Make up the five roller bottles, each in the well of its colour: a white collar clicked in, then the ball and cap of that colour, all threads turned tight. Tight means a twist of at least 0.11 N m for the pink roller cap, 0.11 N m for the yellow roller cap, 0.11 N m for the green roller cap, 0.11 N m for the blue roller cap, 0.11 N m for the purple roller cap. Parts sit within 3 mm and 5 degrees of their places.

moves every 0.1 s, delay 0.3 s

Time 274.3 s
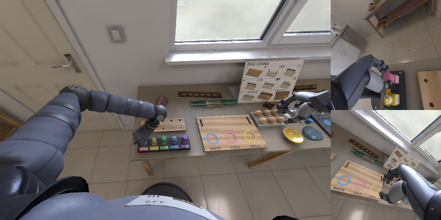C552 R609589312500600500515500599029t515525624i523569625m506569625r490540566l478539559e639548214 L468657319499600501585500552019t515471624i524438625m506437625r490457556l478458551e424575319 E509553

Lt500501500i500498500m500498500
L500498500t500502500i500497500m500497500
L499498500500486500500t500503500i500497500m500497500
L499498500501463500500t500505500i500494500m500494500r500502502l500501502
L500500500500448500500t500503500r500501503l500501503
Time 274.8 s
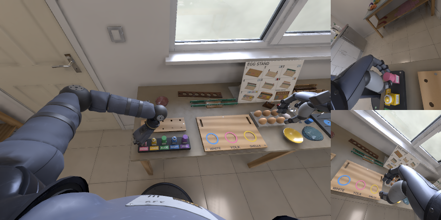C552 R609589312500600500515500599029t515525624i523569625m506569625r490540566l478539559e639548214 L469656319499600501585500552023t515473624i524436626m506435625r490457556l478458551e424575319 E509553

L500500500500444500500r500502507l501502506e474505488
L499500500500444500500l500501504
L499500501500444500500m501500500
L499501500500444500500r500500502l500500502e461501477
L500501499501444499500r500500502
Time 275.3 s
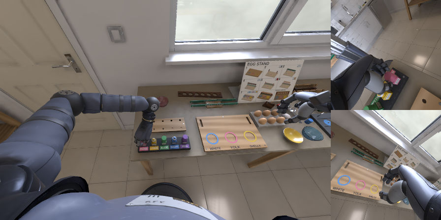C552 R609589312500600500515500599029t515525624i523569625m506569625r490540566l478539559e639548214 L469656319497600501522500597033t515477624i524430626m506429625r490459561l478460555e412578313 E509553

L500500500501444499500r500500502
L499500500500444499500r500500502l500500501e461492469
L499500500500447500500r500500502l500500501
L500500499501451500500
L500500499501454500500l501501501
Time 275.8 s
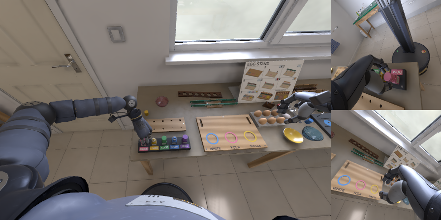C552 R609589312500600500515500599029t515525624i523569625m506569625r490540566l478539559e639548214 L469656319498600498425499566033t515477624i524429626m507429625r490460564l478460558e391577299 E509553

L500500499501459499500l501501501
L501500498501464499500e487506477
L501500498500465499500e490519472
L501500499500464500500e494527469
L499500501500463500500
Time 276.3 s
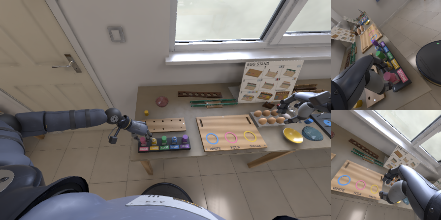C552 R609590312500600500515500599029t515525624i523569625m506569625r490540566l478539559e639548214 L468656319499600498401499486033t515477624i524429626m507429625r490460566l479461559e380576286 E509553

L499500501501461500500e503528475
L500501501501455501500
L500501501500451501500
L500500501501466500500
L500500500501487500500
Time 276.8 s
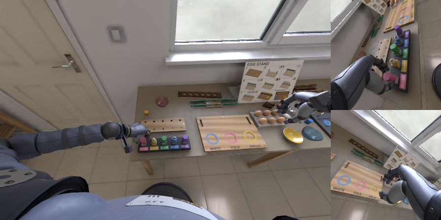C552 R609589312500600500515500599029t515525624i523569625m506569625r490540566l478539559e639548214 L468657319501600498434499425033t515477624i524429626m507429625r490460566l479461559e380591272 E509553

hold
L500501500
L500501500
hold
Lt500495500i500507500m500505500
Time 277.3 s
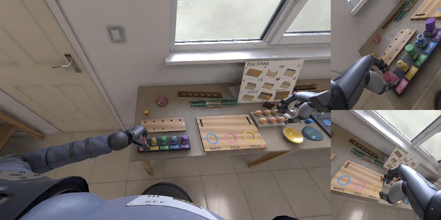C552 R609589312500600500515500599029t515525624i523569625m506569625r490540566l478539559e639548214 L468656319502600499468500405033t515477624i524429626m507429625r490460566l479461559e384599268 E509553

hold
Lt500495500i500507500m500505500
Lt500496500i500507500m500505500
Lt500501500i499502499m500505500
Lt500499500i499503499m500501500
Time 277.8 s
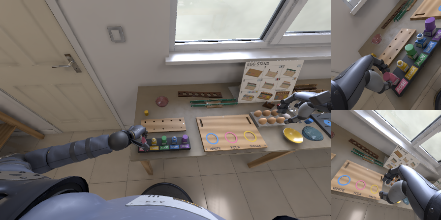C552 R609589312500600500515500599029t515525624i523569625m506569625r490540566l478539559e639548214 L468657319502600499468500405024t515474624i524435626m507434625r490460566l479461559e384599268 E509553

Lt501491498i499505498m499503498r500500499l500500499
Lt502481495i499509498m499505497r500500497l500500498
Lt502476493i498512497m499509496l501500497
Lt502478493i498512496r500500497
L500500500500510500500i498513496m500510496r500500497l501499497
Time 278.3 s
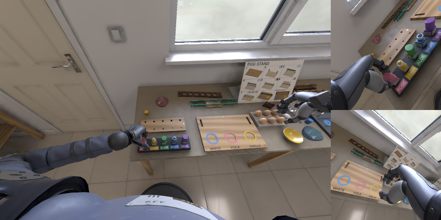C552 R609589312500600500515500599029t515525624i523569625m506569625r490540566l478539559e639548214 L468657319502600499468500405021t515473624i524438626m506436625r490460565l479461559e384599268 E509553

L501500500500531500500t501485496i498510497m500508498
L500500500499545500500t501484496r500500497l500500498
L499501500499543500500t501482495i498511497m500508497r500500497l500500498
L499501500500538499500t502479493i498512496m500509496l500500498
L500500500500536499500t502478493i498513496r500499497l500499498e500477523
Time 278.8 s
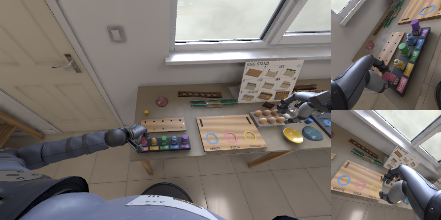C552 R609589312500600500515500599029t515525624i523569625m506569625r490540566l478539559e639548215 L469657319500600498434499425019t515472624i524438626m506437625r491460561l479460555e379590273 E509553

L500501500500534500500m500509496
L500501500500534500500t501478493r499499498l500499499
L500500500499535500500
L500500500499539500500
L500501500500545500500r500499499l500499499
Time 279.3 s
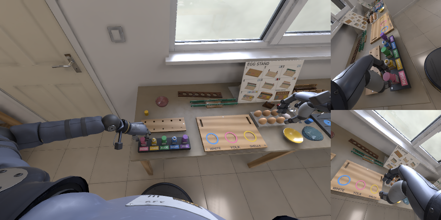C552 R609589312500600500515500599029t515525624i523569625m506569625r490540566l478539559e639548215 L468657319499600498401499483019t515472624i525438626m506437625r490459557l479459552e380579284 E509553

L500501500500551499500
L500500500499554500500e533508532
L501500500500556500500
L501500500500557500500
L500500499500557501500e541501529
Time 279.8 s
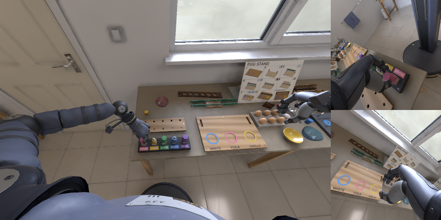C552 R609589312500600500515500599029t515525624i523569625m506569625r490540566l478539559e639548215 L468657319499600499423500564019t515472624i525439626m506437625r490458556l478458551e392583297 E509553

L501500500500557501500e541494529
L501500500500557501500
L500500500500557500500e533494519
L500501500501557500500
L501501499501557500500e527486516
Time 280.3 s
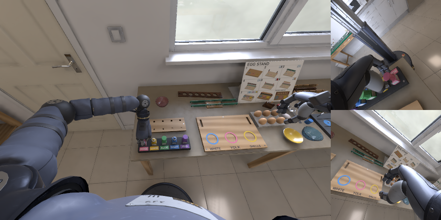C552 R609589312500600500515500599029t515525624i523569625m506569625r490540566l478539559e639548214 L468657319498600500519500598019t515472624i525438626m506437625r490458556l478458551e412583312 E509553

L501500499501544501500e521483514
L501500500500521501500
Lt500481494i498511496m500507497r500499499
Lt499485496i498509497m500506498
hold
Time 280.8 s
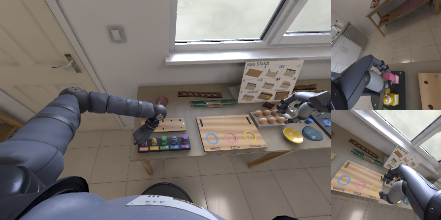C552 R609589312500600500515500599029t515525624i523569625m506569625r490540566l478539559e638548215 L468657319499600501585501552019t515472624i525438626m506437625r490458556l478458551e423577319 E509553

Lt500492498i499505499m500503499
L500499500t501500500i501500500m500501500r500501500
Lt501501500i500499500m500499500
L500498500t500502500i500497500m500498500
L500498500501488500500t500503500i499496500m500496500
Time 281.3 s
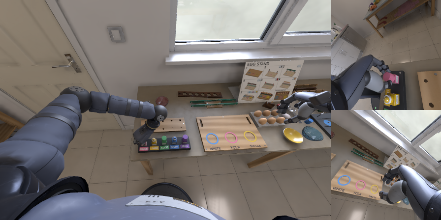C552 R609589312500600500515500599029t515525624i523569625m506569625r490540566l478539559e639548214 L468657319498600501585501552021t515473625i525438626m506436626r490457555l478458551e424577319 E509553

L500498500501465500500t500506499i499490499m500493499r500501502l500501501
L500499500500449500500t500504500i499493500m500495500r500501506l501503503e480506491
L499500500500444500500t500501500i499496500m500497500r500501505l501502505
L499500500500444499500
L499501500500444499500i500501499r499499504l500500502e464502481
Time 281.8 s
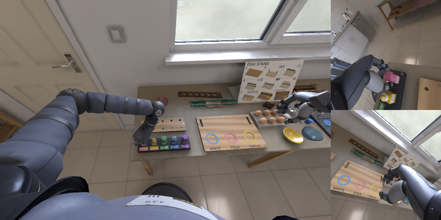C552 R609589312500600500515500599029t515525624i523569625m506569625r490540566l478539559e638548214 L469656319498600501554500584034t515479624i524429626m506430625r490459558l478460552e419578317 E509553

L499500500500444500500l500500502
L500500500500445500500r500499503
L499501499500445500500r500500502l500500502e460497471
L499500499501444499500l500500502
L499500500501446499500r500501501
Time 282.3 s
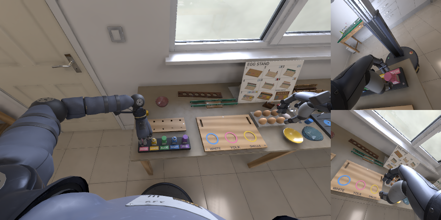C552 R609589312500600500515500599029t515525624i523569625m506569625r490540566l478539559e639548214 L469656319497600499452500588033t515478625i524429625m506429625r490459564l479461557e400580306 E509553

L500500500501450500500r500501501l501500502
L500500499501454500500e477488478
L501500498501459499500
L501500499501463499500e486505477
L501500498500465500500e490519471
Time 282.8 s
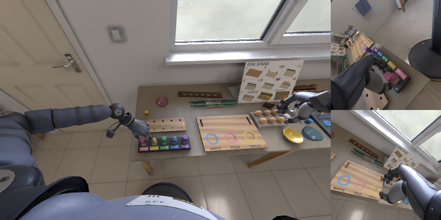C552 R610589312500600500515500599029t515525624i523569625m506569625r490540566l478539559e639548215 L468657319498600498400498509033t515478625i524429625m506429625r490460566l479461560e383575291 E509553

L500500498500464500500e494527468
L499500500500463500500e497528469
L499500501500461500500
L500501501501457500500
L501502501501452500500
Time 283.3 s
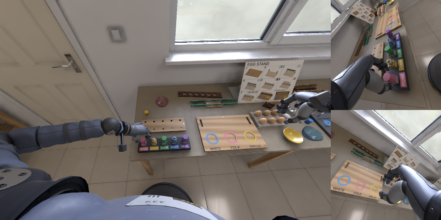C552 R609589312500600500515500599029t515525624i523569625m506569625r490540566l478539559e639548215 L469656319501600497418499443033t515478625i524429625m506429625r490460566l479461560e378585276 E509553

L500501501501464500500
L500500500501484501500
hold
hold
Lt500498500i500501500m500502500
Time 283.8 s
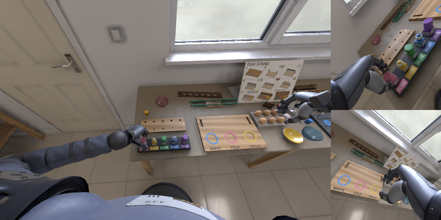C552 R609589312500600500515500599029t515525624i523569625m506569625r490540566l478539559e639548215 L468657319502600500468500405033t515478625i524429625m506429625r490460566l479461560e384599267 E509553

Lt500494500i500504500m500505500
Lm500505500
Lt500495500i500504500m500505500
Lt500495500i500504500m500505500
Lt500500499i500504501m500501500
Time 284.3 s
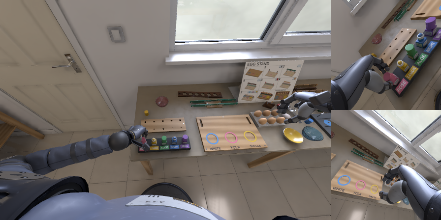C552 R609589312500600500515500599029t515525624i523569625m506569625r490540566l478539559e639548215 L468657319501600500468500405026t515473625i524432625m506433625r490460566l479461560e384600267 E509553

Li500504500
Lt500496499i500501500m500503499
Lt501483496i499505498m500508497r500500498l500500498
Lt502474492i498509496m499512495r500500497
Ll501500497
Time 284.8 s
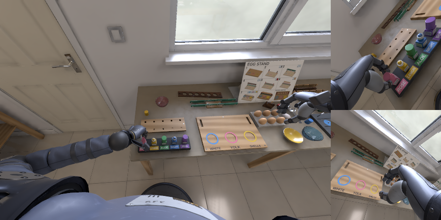C552 R609589312500600500515500599029t515525624i523569625m506569625r490540566l478539559e639548214 L468657319501600500468500405023t515474624i524436626m506435626r490460566l479461560e384600267 E509553

L500500500499516500500t502478493m499512495r500500497l501500497
L501500499499539500500r500500497
L499500500500546500500t501477492i499510497m500513495l500500498
L499500501500541499500t501474490i498511496m500514494r500500497l500500498
L499500501500537499500t501471489i498513496m500515494l500500498
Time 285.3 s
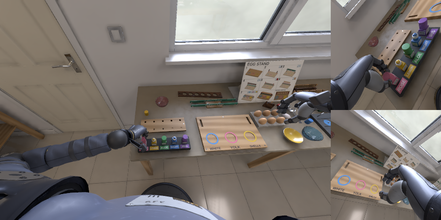C552 R609589312500600500515500599029t515525624i523569625m506569625r490540566l478539559e639548215 L469657319500600498443499418019t516470624i523437625m506436625r490460562l479461556e381593270 E509553

L500500500500535499500t501470488m500516493r500499497l500499498e501477525
L500500500499535500500l500499498
L499500501499534500500m499516493r500499498
L500500501500536499500
L500500500500541499500t500474490i498511496m499514494r500499499l500499499
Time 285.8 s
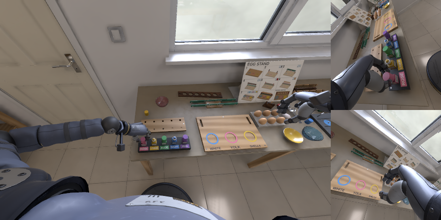C552 R609589312500600500515500599029t515525624i523569625m506569625r490540566l478539559e639548215 L468657319499600498403499474019t516470624i524437625m507436625r490459558l479460553e379580282 E509553

L501500500500547500500t501470488i498513496m500516493
L501500500500552500500l500499499
L501500500499555500500r499499499
L501500500499556500500
L501500499500557500500e540502531
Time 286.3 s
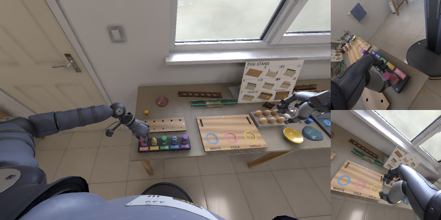C552 R610589312500600500515500599029t515525624i523569625m506569625r490540566l478539559e639548215 L469657319499600499415500553018t516470624i524437625m507436625r490458557l478459551e389583294 E509553

L500500499500557501500
L500501500500557501500e539494527
L500501500501556501500
L500500500501556501500
L500500499500557501500t498470488r500499500e528491516
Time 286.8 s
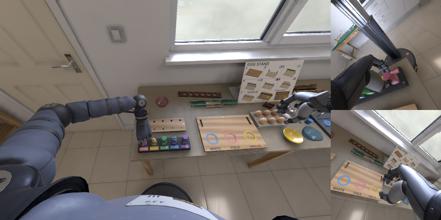C552 R609589312500600500515500599029t515525624i523569625m506569625r490540566l478539559e639548214 L469657319499600500505500600019t517470624i524437625m507436625r490458556l478458551e410584310 E509553

L500500499500556500500e526481518
L500500500500538500500t494470488i498514495m499513494
L499500501501515501500t492470487i498515494
Lt488471488i498517494
hold
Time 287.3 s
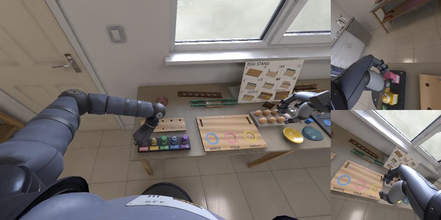C552 R609589312500600500515500599029t515525624i523569625m506569625r490540566l478539559e638548215 L468657319499600501584500554017t524469624i524435626m506439625r490457556l478458551e422578319 E509553

Lt489475490i498514495m500509495
L499499502t495489497i499506498m500504498
Lt500501500i500499500m500499500
L499498501t500502500i500498500m501498500
L499497501t500503500i500497500m501496500
L500490500t499504500i500497500m500496500e499490503
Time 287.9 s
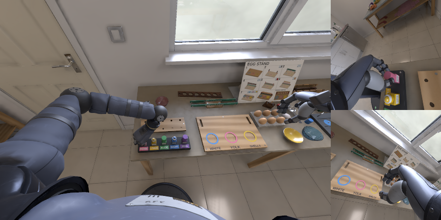C552 R609589312500600500515500599029t515525624i523569625m506569625r490540566l478539559e639548215 L469657319499600501585500552018t524469624i524434625m505439625r490457556l478458551e423577319 E509553

L500482500500497500500t496510500i500491500m500488500r500502503l500501503e499480506
L500479507500485500500t494509500i500494500r500503504e494481504
L500481517500472500500t493506500i500497500m501493501r500502506l501502506e490489500
L499488526499464500500t495502500r500500504e491497498
L498496531499461499500t497500500r500500503l500500503e492501497
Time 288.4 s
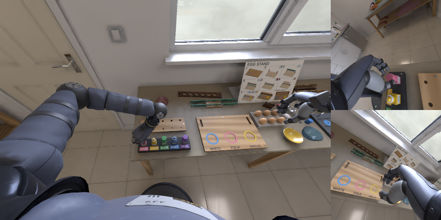C552 R609589312500600500515500599029t515525624i523569625m506569625r490540566l478539559e639548215 L468650320498600502580500560037t521479624i524426625m505428625r490459559l478459553e422571320 E509553

L498500532500460499500t498500500r500500502l500500502e494504497
L499500530500460500500r500500502l500500502e495504497
L499500528500461500500r500500502e494504497
L499500528501461500500r500500502
L499500527501461500500
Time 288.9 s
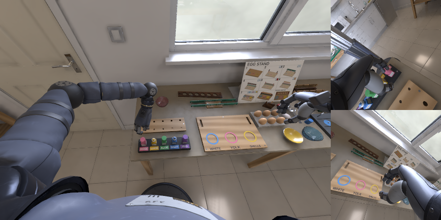C552 R609589312500600500515500599029t515525624i523569625m506569625r490540566l478539559e639548214 L468647336498600500519501598040t516481624i524426625m506426626r490460564l478460558e419572319 E509553

L499500526501461499500
L499500526501460499500
L498501526500460500500
L499501526500461500500
L499500527501461500500
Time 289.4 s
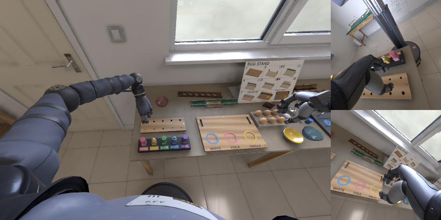C552 R609589312500600500515500599029t515525624i523569625m506569625r490540566l478539559e639548214 L468647351499600499446500584040t515481624i524426625m506426626r490460566l478460559e414574316 E509553

L499502527502461500500e485499492
L499505527501461500500e487498493
L499510526501460500500
L499515525501460500500
L500523520501461500500
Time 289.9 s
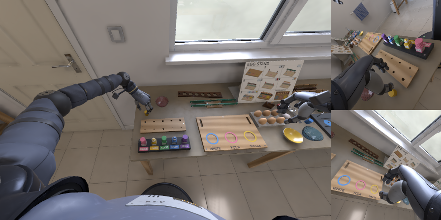C552 R609589312500600500515500599029t515525624i523569625m506569625r490540566l478539559e639548214 L467648366499600499403500524040t515481624i524426625m506426626r490460566l478460559e407575312 E509553

L500530515501462500500e495505495
L501529509502468500500
L502524504502477500500
L502515500501487500500
L501506499
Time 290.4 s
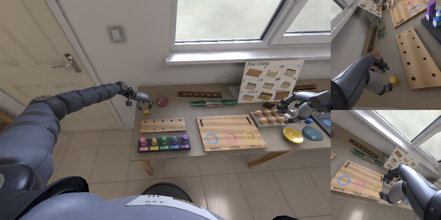C552 R609589312500600500515500599029t515525624i523569625m506569625r490540566l478539559e639548214 L466660377500600499411500454040t515481624i524426625m506426626r490460566l478460559e404578309 E509553

hold
hold
hold
Le500503498
Le499510495
Le499515492
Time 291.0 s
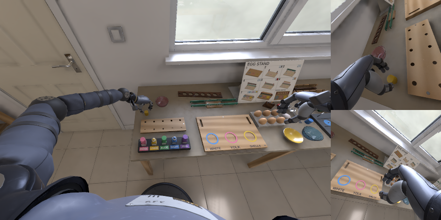C552 R609589312500600500515500599029t515525624i523569625m506569625r490540566l478539559e639548214 L466664377500600500417500444040t515481624i524426625m506426626r490460566l478460559e404579309 E509553

Le500516492
Le501515493
Le501516492
Le502517491
hold
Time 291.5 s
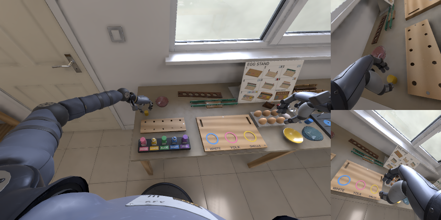C552 R609589312500600500515500599029t515525624i523569625m506569625r490540566l478539559e639548214 L466665377500600500417500444040t515481624i524426625m506426626r490460566l478460559e404586305 E509553

L499500500500500501500
hold
hold
L500508501
L499515503500500499500
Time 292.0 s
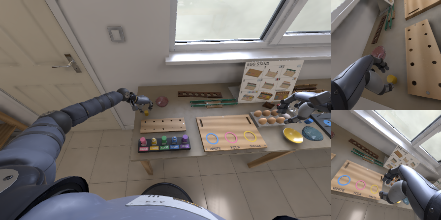C552 R609589312500600500515500599029t515525624i523569625m506569625r490540566l478539559e639548214 L466665377500600500417500444040t515481624i524426625m506426626r490460566l478460559e404590303 E509553

L499517502
L500514502
L501508500
L500503499
hold
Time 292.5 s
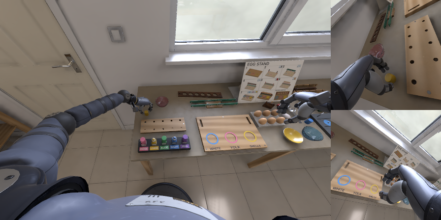C552 R609589312500600500515500599029t515525624i523569625m506569625r490540566l478539559e639548214 L466671378500600500417500444040t515481624i524426625m506426626r490460566l478460559e408593303 E509553

hold
Lt500496500i500504500m500505500
Lt500495500i500505500m500506500
Lt500495500i500505500m500506500
Lt499496500i500505500m500506500
Lt499496500i500505500m500506500
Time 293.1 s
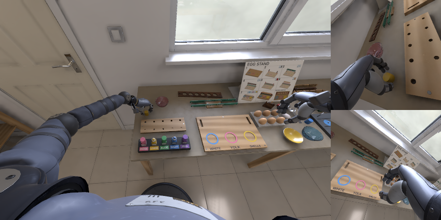C552 R609589312500600500515500599029t515525624i523569625m506569625r490540566l478539559e639548214 L466672378500600500417500444036t515479624i524428625m506428626r490460566l478460559e408594303 E509553

Lt500496500i500505500m500506500
Lt500495500i500506500m500506500
Lt500501500i500505500m500501499
Li500506500
Lt500493498i499502499m500505498
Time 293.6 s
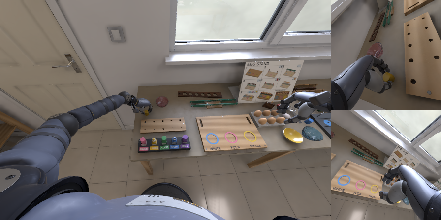C552 R609589312500600500515500599029t515525624i523569625m506569625r490540566l478539559e639548214 L466672378500600500417500444023t515474625i524436626m506436626r490460566l478460559e408594303 E509553

Lt501483496i499504498m500509497r500500498l501500498
Lt502483496m500508498r500500497
L500498500t502483496i499506498m500508497l501499497
L500490499500498500500t502483496i499507498m499509497r500500497
L501481497500496500500m499510496r500500497l501500498
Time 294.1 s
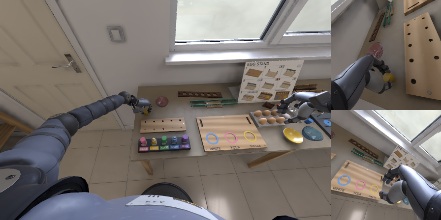C552 R609589312500600500515500599029t515525624i523569625m506569625r490540566l478539559e639548214 L466672378500600500417500444020t515474624i524439625m506438626r490460565l479460558e408594303 E509553

L504471488500492500500l500500498
L506465479500486500500r500500497l500500498e472485490
L509464471500482500500t501482495i498508498l500500498e475496482
L511466466499478500500t501480494i498509497m500511495r500499497l500499498e481503480
L512473462499476500500t501478493i498510496m500512494l500499498e487507482
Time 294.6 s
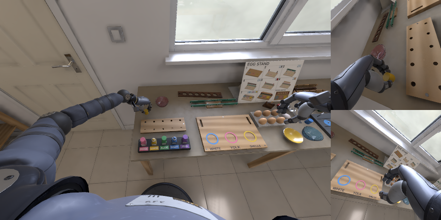C553 R609589312500600500515500599029t515525624i523569625m506569625r490540566l478539559e639548214 L467662374500600500422500437019t516473625i524439625m506438626r490460561l479460555e399588300 E509553

L513481458500475500500m500513494r500499498l500499498e493511484
L514488455500474500500r500499498
L515493454500474500500i498509497
L516498453500475500500
L515500452499477500500r499498499
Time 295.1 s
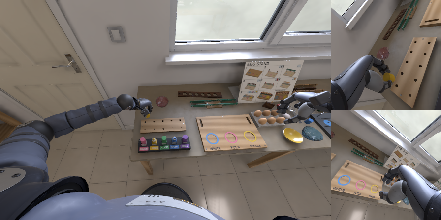C552 R609589312500600500515500599029t515525624i523569625m506569625r490540566l478539559e639548214 L473648353500600500456500410019t515473625i524439625m506439625r490459557l478459552e393593291 E509553

L515500454499480500500
L514500457499483501500e524524494
L511501466499488501500e520518497
L508501477499492501500
L504501488
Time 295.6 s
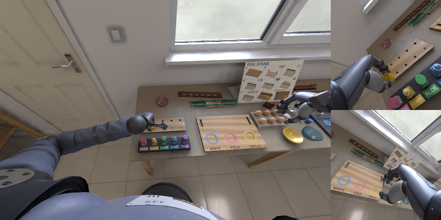C552 R609589312500600500515500599029t515525624i523569625m506569625r490540566l478539559e639548214 L481646329501600501497501400019t515473625i524439625m506439625r490457556l478459551e402607285 E509553

hold
hold
hold
L500508501499500500500
L500515501
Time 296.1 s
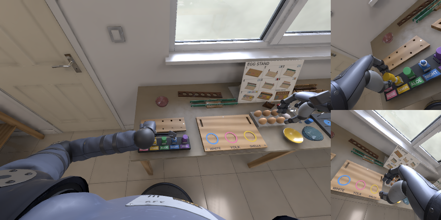C552 R609589312500600500515500599029t515525624i523569625m506569625r490540566l478539559e639548214 L484646320500600500508500400019t515473625i524439625m506439625r489457556l478459551e406610284 E509553

L500516500499500500500
L499515500
L500514500
L499514499
L500509500
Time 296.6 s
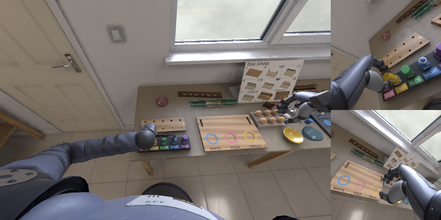C552 R609589312500600500515500599029t515525624i523569625m506569625r490540566l478539559e639548214 L484652320500600499508499400019t515473625i524439625m506439625r489457556l478459551e406611282 E509553

L500503500
hold
hold
Le502503496
Le505511485
